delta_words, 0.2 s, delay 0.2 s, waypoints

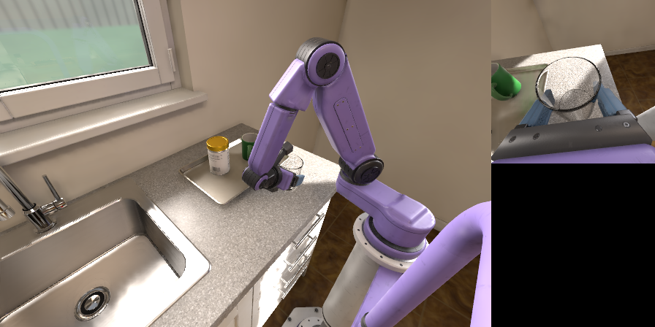R 137 436 532, 53 50 68, 78 1 -62, 78. Camera 1441, 0 60 80, 100 0 0

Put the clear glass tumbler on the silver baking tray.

R left 70 up 10 away 10 ccw 9 close 8
